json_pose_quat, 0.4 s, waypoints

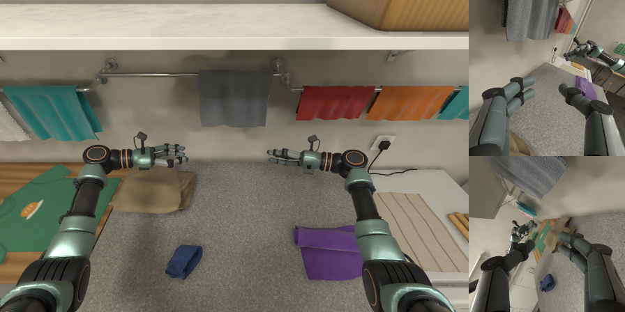R 651 -130 407, 33 94 -13, 51 -29 -81, 36, tips 0 -27 146, 12 26 146, -12 26 146. L 651 176 406, 33 -92 -21, -90 -38 23, 36, tips 0 27 145, 12 -26 147, -12 -26 147. Base. Head 0 43. Camera 138 0 883, 73 0 -68, 0 -100 0
{"right": {"position": [0.651, -0.130, 0.407], "rotation": [0.585, -0.745, -0.104, -0.303], "gripper": 0.036, "thumb": [0.000, -0.027, 0.146], "index": [0.012, 0.026, 0.146], "middle": [-0.012, 0.026, 0.146]}, "left": {"position": [0.651, 0.176, 0.406], "rotation": [0.419, 0.686, -0.370, 0.466], "gripper": 0.036, "thumb": [0.000, 0.027, 0.145], "index": [0.012, -0.026, 0.147], "middle": [-0.012, -0.026, 0.147]}, "base": [0.000, 0.000, 0.000], "head": [-0.002, 0.750]}

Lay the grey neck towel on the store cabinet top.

{"right": {"position": [0.661, -0.132, 0.415], "rotation": [0.636, -0.739, 0.033, -0.223]}, "left": {"position": [0.661, 0.171, 0.414], "rotation": [0.524, 0.736, -0.187, 0.386], "index": [0.012, -0.027, 0.147], "middle": [-0.012, -0.026, 0.146]}}
